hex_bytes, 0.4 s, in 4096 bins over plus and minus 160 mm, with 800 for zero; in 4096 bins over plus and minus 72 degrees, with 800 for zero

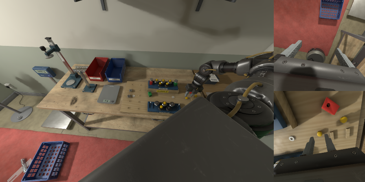R 443 639 471, 0 100 0, 100 0 -10, 34. L -866 486 -125, -1 100 1, 9 -1 100, 110. Base. Head -32 52. Camera 702, -1 78 63, 100 1 0

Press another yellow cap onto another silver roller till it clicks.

7F9800967800800800B0E800800800800800800000800800800800800
